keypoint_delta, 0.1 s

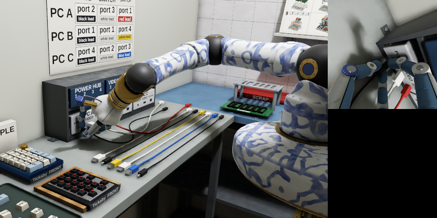R -201 348 883, -61 72 33, 10 -35 93, 14, tips 0 -11 145, 17 10 144, -12 8 147. Base. Camera 383, 2 29 96, 100 -6 0

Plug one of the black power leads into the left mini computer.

R494496503505499511501509485t500506497i500500500m506493496 B500500500
